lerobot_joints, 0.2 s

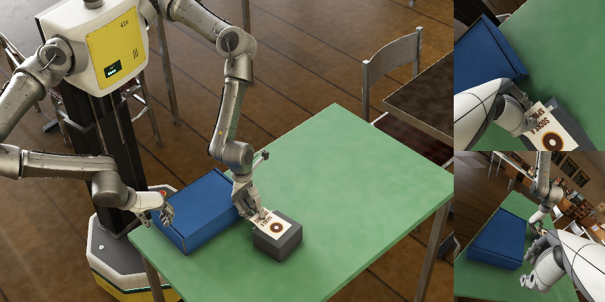R joints 53 84 -74 122 90 -32 -18, 536 -313 192, 0 0 -100, 47 88 0, 29, tips 15 28 134, 25 73 136, 7 74 135, -11 74 131. L joints 88 13 -117 74 88 -38 -105, 719 -48 79, 73 -17 -66, 67 -3 74, 3, tips 16 -38 135, 25 -57 136, 7 -56 136, -11 -56 131. Torso joints 842. Base. Camera 1500 -996 1536, -50 53 -69, 77 63 -8
{"right_j1.pos": 52.5, "right_j2.pos": 83.8, "right_j3.pos": -74.0, "right_j4.pos": 121.7, "right_j5.pos": 89.9, "right_j6.pos": -31.6, "right_j7.pos": -17.8, "right_grip.pos": 28, "right_thumb_x.pos": 14.8, "right_thumb_y.pos": 28.1, "right_thumb_z.pos": 134.3, "right_index_x.pos": 24.5, "right_index_y.pos": 73.2, "right_index_z.pos": 135.7, "right_middle_x.pos": 6.6, "right_middle_y.pos": 73.8, "right_middle_z.pos": 135.3, "right_ring_x.pos": -11.4, "right_ring_y.pos": 74.1, "right_ring_z.pos": 131.4, "left_j1.pos": 88.2, "left_j2.pos": 13.3, "left_j3.pos": -117.1, "left_j4.pos": 73.5, "left_j5.pos": 88.5, "left_j6.pos": -37.8, "left_j7.pos": -105.0, "left_grip.pos": 3, "left_thumb_x.pos": 16.4, "left_thumb_y.pos": -37.8, "left_thumb_z.pos": 134.7, "left_index_x.pos": 24.9, "left_index_y.pos": -57.4, "left_index_z.pos": 135.6, "left_middle_x.pos": 6.9, "left_middle_y.pos": -56.2, "left_middle_z.pos": 135.7, "left_ring_x.pos": -11.1, "left_ring_y.pos": -55.7, "left_ring_z.pos": 131.4, "t1.pos": 841.6, "forward.pos": 0.0, "left.pos": 0.0, "turn_left.pos": 0.0}

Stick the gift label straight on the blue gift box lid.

{"right_j1.pos": 52.5, "right_j2.pos": 83.8, "right_j3.pos": -74.0, "right_j4.pos": 121.7, "right_j5.pos": 89.9, "right_j6.pos": -31.6, "right_j7.pos": -17.9, "right_grip.pos": 28, "right_thumb_x.pos": 14.4, "right_thumb_y.pos": 27.9, "right_thumb_z.pos": 134.3, "right_index_x.pos": 24.5, "right_index_y.pos": 73.4, "right_index_z.pos": 135.7, "right_middle_x.pos": 6.6, "right_middle_y.pos": 74.1, "right_middle_z.pos": 135.8, "right_ring_x.pos": -11.4, "right_ring_y.pos": 74.0, "right_ring_z.pos": 131.4, "left_j1.pos": 88.1, "left_j2.pos": 13.2, "left_j3.pos": -117.0, "left_j4.pos": 73.2, "left_j5.pos": 88.7, "left_j6.pos": -37.9, "left_j7.pos": -105.3, "left_grip.pos": 0, "left_thumb_x.pos": 17.9, "left_thumb_y.pos": -51.5, "left_thumb_z.pos": 130.7, "left_index_x.pos": 23.8, "left_index_y.pos": -54.6, "left_index_z.pos": 133.1, "left_middle_x.pos": 6.4, "left_middle_y.pos": -54.9, "left_middle_z.pos": 134.2, "left_ring_x.pos": -11.1, "left_ring_y.pos": -53.4, "left_ring_z.pos": 131.5, "t1.pos": 841.6, "forward.pos": 0.0, "left.pos": 0.0, "turn_left.pos": 0.0}
